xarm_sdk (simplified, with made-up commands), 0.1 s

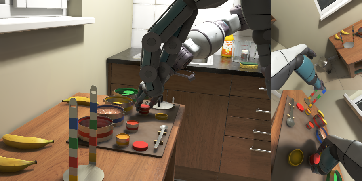R 633 -364 46, 26 -28 -92, 74 67 0, 28, tips 21 24 154, 22 91 155, 9 55 84. L 502 499 364, 0 0 -100, -100 0 0, 119, tips 22 14 152, 30 -130 154, 6 -130 154. Base. Camera 564 862 447, 9 -96 -26, -99 -10 5
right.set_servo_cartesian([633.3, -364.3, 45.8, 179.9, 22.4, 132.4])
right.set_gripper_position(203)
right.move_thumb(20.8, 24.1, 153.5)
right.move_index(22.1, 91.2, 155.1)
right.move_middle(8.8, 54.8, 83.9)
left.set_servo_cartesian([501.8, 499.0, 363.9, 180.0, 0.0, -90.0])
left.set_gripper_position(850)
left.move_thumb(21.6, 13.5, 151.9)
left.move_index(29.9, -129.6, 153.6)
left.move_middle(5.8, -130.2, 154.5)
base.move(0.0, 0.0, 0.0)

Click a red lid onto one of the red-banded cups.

right.set_servo_cartesian([636.0, -360.9, 57.8, 179.9, 22.4, 131.4])
right.set_gripper_position(92)
right.move_thumb(21.8, 36.1, 151.5)
right.move_index(23.2, 80.2, 153.1)
right.move_middle(8.8, 54.8, 85.6)
left.set_servo_cartesian([502.1, 498.9, 363.5, 179.9, 0.0, -90.0])
